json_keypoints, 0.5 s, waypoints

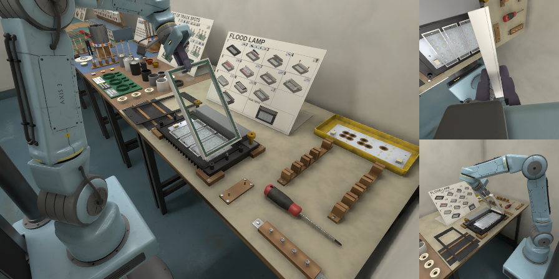R 442 74 263, 0 -64 -77, 0 -77 64, 17. Base. Camera 99 -479 499, 48 63 -61, 78 -63 -3
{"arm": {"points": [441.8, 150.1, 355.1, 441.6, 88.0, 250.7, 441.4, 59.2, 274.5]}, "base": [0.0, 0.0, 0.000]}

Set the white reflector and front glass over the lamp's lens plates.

{"arm": {"points": [440.7, 157.6, 335.0, 440.8, 87.5, 237.0, 440.2, 72.3, 250.0]}, "base": [0.0, -0.1, 0.000]}
